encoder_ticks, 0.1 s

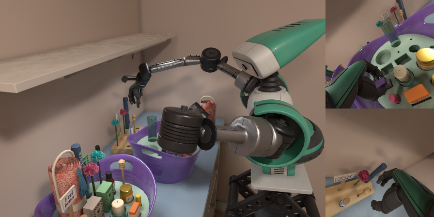R joints 123 26 -125 67 84 -71 81, 677 -235 224, 0 0 -100, 76 -65 0, 48, tips 15 15 125, 24 78 126, 6 78 126, -10 40 66, -22 39 60. L joints 120 43 -112 140 58 -77 101, 383 62 149, 2 -1 -100, -100 3 -2, 16, tips 15 -29 124, 24 -60 126, 6 -61 125, -10 -43 56, -22 -41 51. Torso joints 251. Base. Camera 135 889 684, 30 -88 -37, -95 -32 -2
3452,2341,629,2813,3000,1235,2969,48,15,15,125,24,78,126,6,78,126,-10,40,66,-22,39,60,3412,2536,775,3641,2703,1169,3201,16,15,-29,124,24,-60,126,6,-61,125,-10,-43,56,-22,-41,51,251,0,0,2048

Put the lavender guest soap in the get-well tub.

3452,2341,629,2812,3000,1235,2968,48,15,15,125,24,77,126,6,78,126,-10,40,66,-21,39,60,3411,2536,775,3641,2704,1169,3201,18,15,-28,124,24,-61,126,6,-63,125,-10,-43,56,-21,-42,51,251,0,0,2048
